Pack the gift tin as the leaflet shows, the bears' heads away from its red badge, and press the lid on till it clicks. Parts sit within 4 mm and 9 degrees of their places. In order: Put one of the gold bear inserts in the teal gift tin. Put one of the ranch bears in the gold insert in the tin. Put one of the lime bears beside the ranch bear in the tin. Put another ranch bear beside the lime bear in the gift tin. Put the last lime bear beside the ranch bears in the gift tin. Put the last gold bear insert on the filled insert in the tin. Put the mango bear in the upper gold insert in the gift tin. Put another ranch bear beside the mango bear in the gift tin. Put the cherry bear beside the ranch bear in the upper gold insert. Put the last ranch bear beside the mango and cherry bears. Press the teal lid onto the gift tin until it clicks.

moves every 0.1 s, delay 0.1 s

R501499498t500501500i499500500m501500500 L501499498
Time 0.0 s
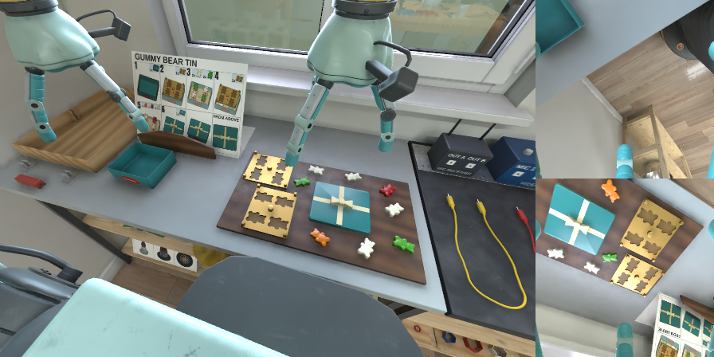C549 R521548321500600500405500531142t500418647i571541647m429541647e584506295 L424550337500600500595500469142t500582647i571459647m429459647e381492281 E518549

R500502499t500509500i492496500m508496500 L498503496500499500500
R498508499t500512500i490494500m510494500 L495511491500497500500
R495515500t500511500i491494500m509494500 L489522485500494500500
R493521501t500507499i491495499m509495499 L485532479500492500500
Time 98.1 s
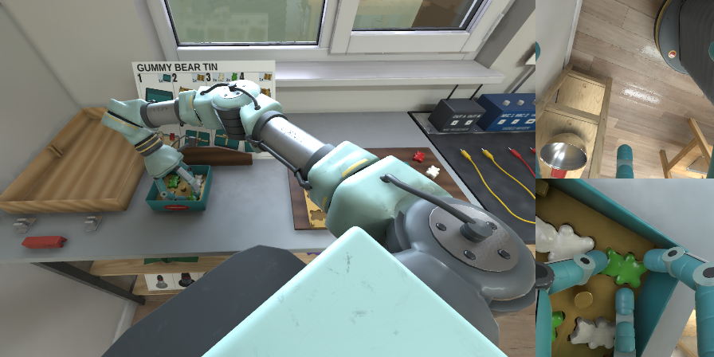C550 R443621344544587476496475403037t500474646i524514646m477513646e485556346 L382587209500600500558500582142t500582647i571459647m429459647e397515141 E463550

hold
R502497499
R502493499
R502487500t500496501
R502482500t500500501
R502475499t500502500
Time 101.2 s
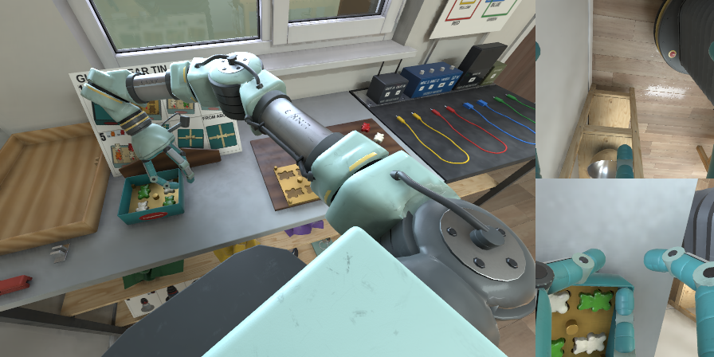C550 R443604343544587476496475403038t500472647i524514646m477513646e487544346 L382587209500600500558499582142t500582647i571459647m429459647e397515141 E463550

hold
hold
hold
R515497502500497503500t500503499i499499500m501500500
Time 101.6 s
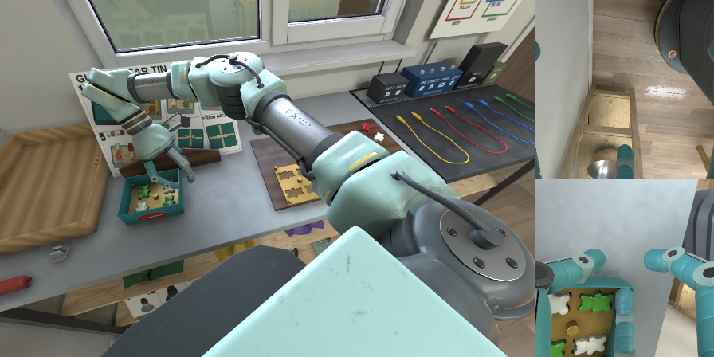C550 R443604343544587476496475403038t500472647i524514646m477513646e486544346 L382587209500600500558500582142t500582647i571459647m429459647e397515141 E463550

R531494506499493507500t500506499i496498500m504498500
R550492511499489511500t500505500
R562491513499486513500t500501500i499499500m501499500
R569491513499484514500t500503499i496497498m504498498
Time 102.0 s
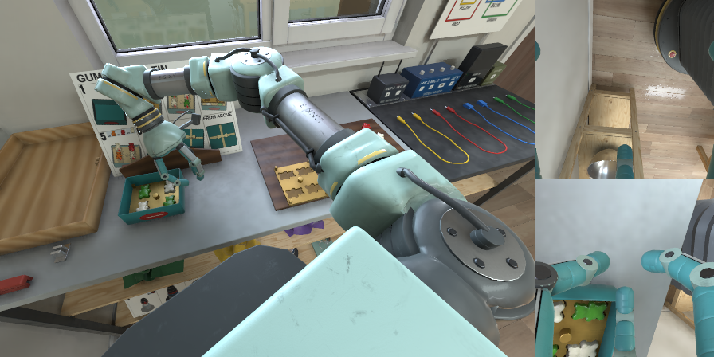C550 R451603345540589479504475403031t500477646i521512646m479512646e498544353 L383587209501600500558499582142t500582647i571459647m429459647e397515141 E463550

R571491513499483514500t500501500i499499500m501499500
R570493513500482513500t500503499i497498499m503498499
R570495513501482513500
R570500514501482513500i497499499m502499499
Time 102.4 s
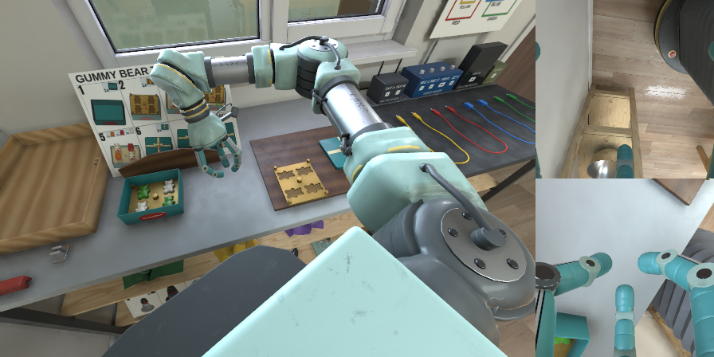C550 R473601350528595485527477407026t500479646i519511646m482511646e527543362 L382587209500600500558500582142t500582647i571459647m429459647e397515141 E463550

R571504514502482513500t500498501i501501501m498501501
R571508514502481512500
R570512513503481512500
R568516513503481511500
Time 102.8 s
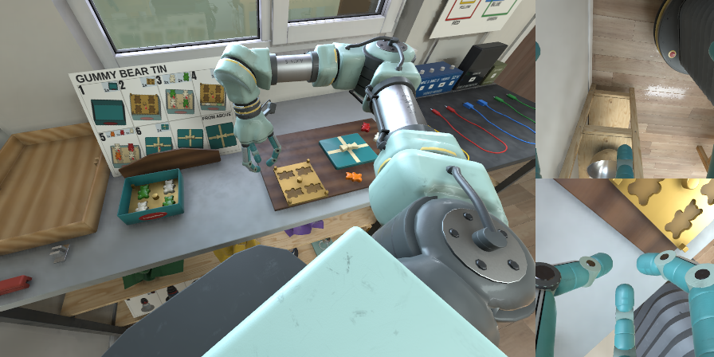C550 R499603356514599493553486416027t500478646i518511646m481511646e565544359 L382587209500600500558500582142t500582647i571459647m429459647e396515141 E463550

R564518512504483511500
R554517510504485509500
R542513507504488507500
R526508504
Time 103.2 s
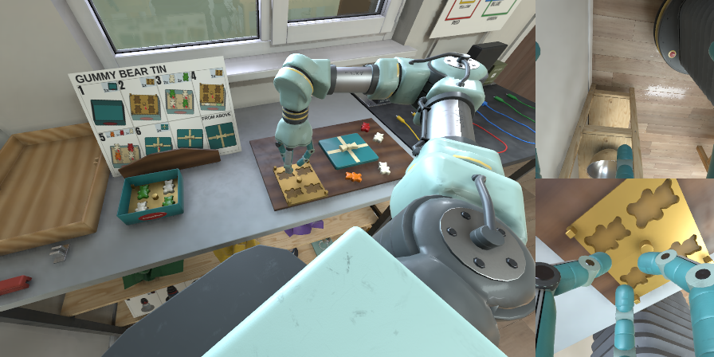C550 R519609361502600498569497428027t500478646i519511646m481511646e588548348 L382587209500600500558500582142t500582647i571459647m429459647e396515141 E463550

hold
hold
R500499499500500500500
R500499499
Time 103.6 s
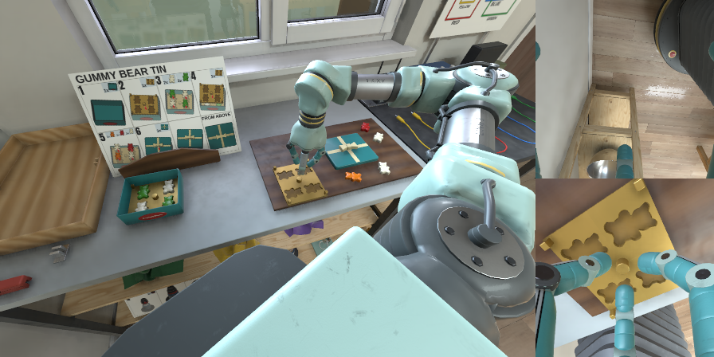C550 R523611362500600500572500431027t500478646i519511646m481511646e592548345 L382587209500600500558500582142t500582647i571459647m429459647e396515141 E463550

R501499499
R500501497
R498503492
R497508488
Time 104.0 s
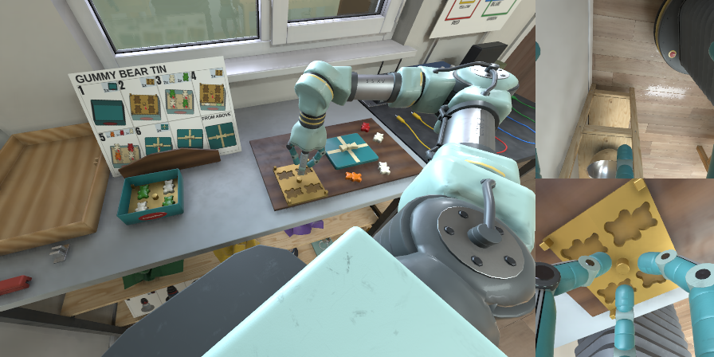C550 R523611361500600500572500431027t500478646i519511646m481511646e591549346 L382587209500600500558500582142t500582647i571459647m429459647e396515141 E463550

R496514485
R497517487
R498517492
R499514496
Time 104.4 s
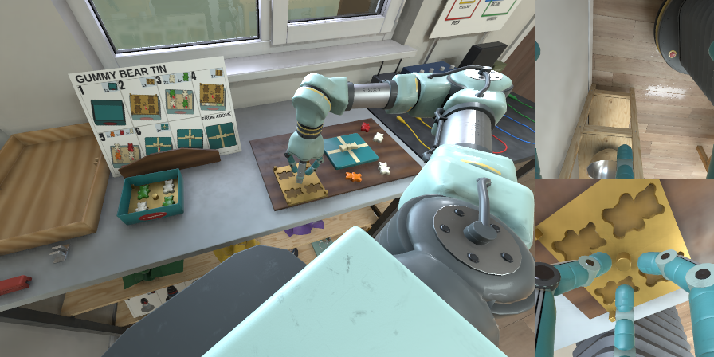C550 R522617357500600500572500431027t500478646i519511646m481511646e591550346 L382587209500600500558500582142t500582647i571459647m429459647e396515141 E463550

R500511499
R501507500
R501504500
R501502499t500508500i493496500m506496500
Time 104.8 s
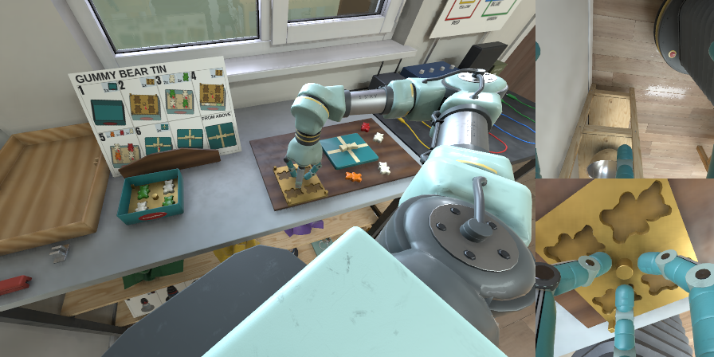C550 R522620357500600500572500431027t500478646i519511646m481511646e590551346 L382587209500600500558500582142t500582647i571459647m429459647e396515141 E463550

R501501499t500502499i497498499m503499499
Rt500510496i488493494m512493494
R500500499t500504500i496498500m503498500
Rt500501502i499499502m500500502
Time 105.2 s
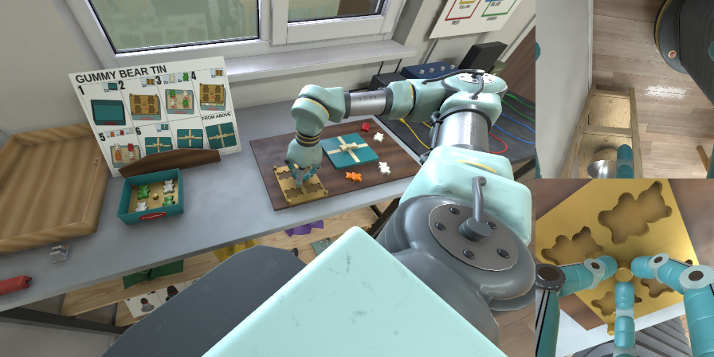C550 R522621357500600500572500431012t500485645i512507644m488507644e590552346 L382587209500600500558500582142t500582647i571459647m429459647e396515141 E463550

Rt500502499i496497498m504498499
Rt500511493i485491489m515492490
Rt500513492i483490488m516490489
Rt500512493m514492490
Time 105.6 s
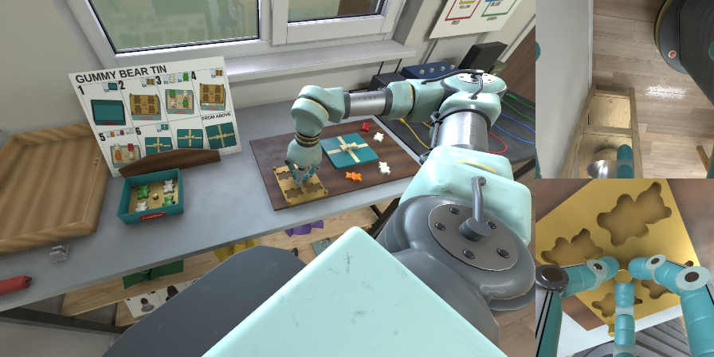C550 R522621357500600500572500431010t500486645i510506644m489507644e590552346 L382587209500600500558500582142t500582647i571459647m429459647e396515141 E463550

Ri485491490m514492491
hold
Rt500512493i484491489m515491491
Rt500513493i484490489
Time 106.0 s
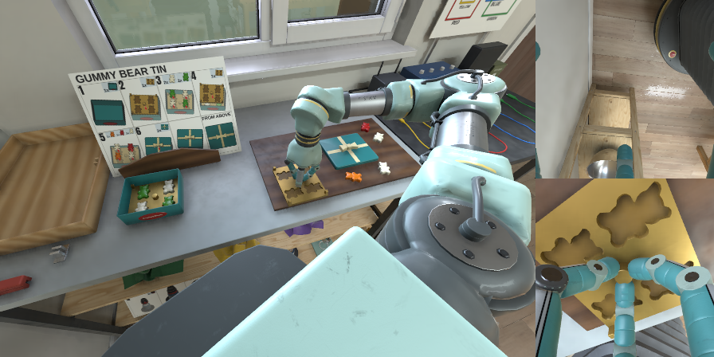C550 R522621357500600500572500431010t500486644i510506644m489507644e590552346 L382587209500600500558500582142t500582647i571459647m429459647e396515141 E463550

Ri483490488m515491490
Rm516491490
Rt500514492i482489487
Rm517490489
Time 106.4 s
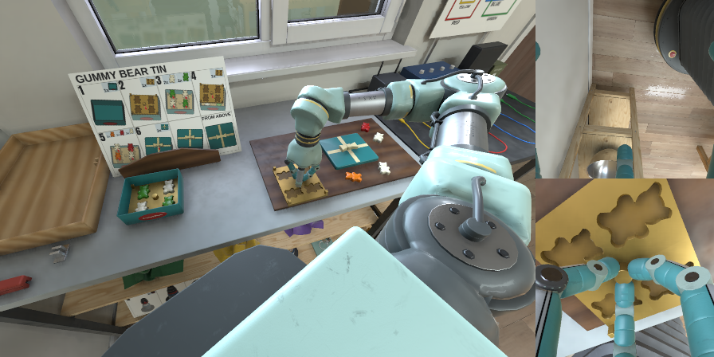C550 R522621357500600500572500431010t500486644i510506644m489506644e590552346 L382587209500600500558500582142t500582647i571459647m429459647e396515141 E463550

Rt500515491i481489486
Ri481488486m518490488
R500498499t500516491i480488485
hold
Rt500516490i480487484m519489487
Rt500517490i479487484
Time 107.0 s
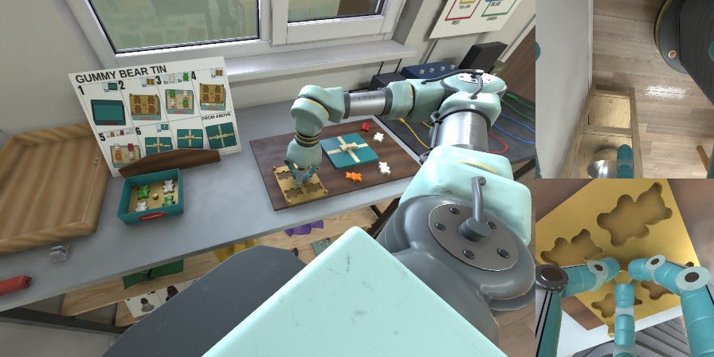C550 R521621357500600500572500431009t500486644i510506644m489507644e590552346 L382587209500600500558500582142t500582647i571459647m429459647e396515141 E463550

Ri479487483m520488486
Ri479486483
hold
R501497500
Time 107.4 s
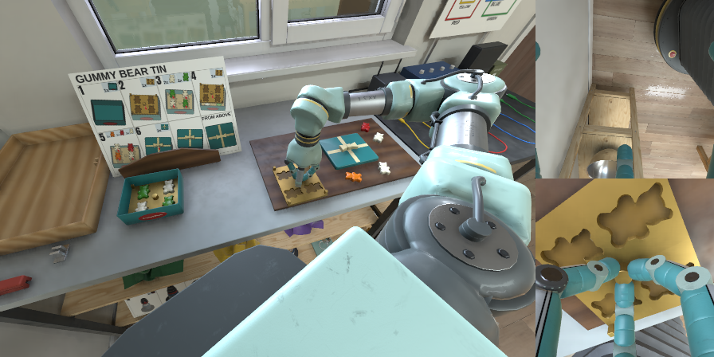C550 R521620357500600500572500431009t500486644i510506644m489506644e590552346 L382587209500600500558500582142t500582647i571459647m429459647e396515141 E463550

R501494500
R501490499
R501487499
R501484499
